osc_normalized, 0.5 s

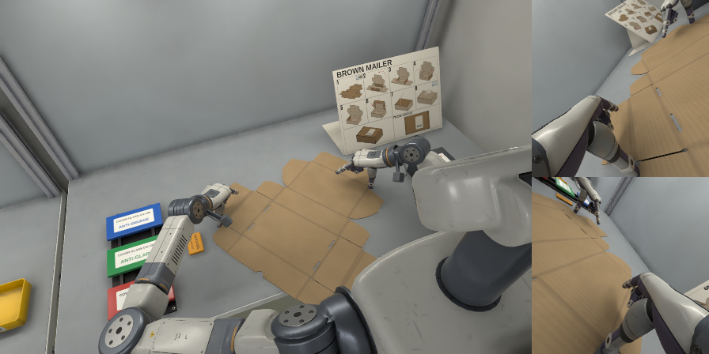R 569 -180 25, 17 18 -97, 66 71 24, 72, tips 13 -13 123, 15 106 124, 6 43 75, -10 40 66, -21 39 59. L 606 247 25, 19 -18 -97, -70 66 -26, 74, tips 13 14 122, 15 -106 124, 6 -43 75, -10 -40 66, -21 -38 60. Base. Camera -62 303 868, 65 -18 -74, -33 -94 -5

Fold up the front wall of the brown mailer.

[0.318, 0.030, -0.004, 0.002, 0.001, -0.137, -0.22, 0.012, 0.004, 0.007, 0.000, 0.000, 0.000, 0.000, 0.000, 0.000, 0.000, 0.000, 0.000, 0.000, 0.000, 0.000, -0.428, -0.022, 0.001, 0.001, -0.005, -0.194, -0.58, 0.018, -0.007, 0.002, 0.000, 0.000, 0.000, 0.000, 0.000, 0.000, 0.000, 0.000, 0.000, 0.000, 0.000, 0.000, 0.000, 0.000, 0.000]
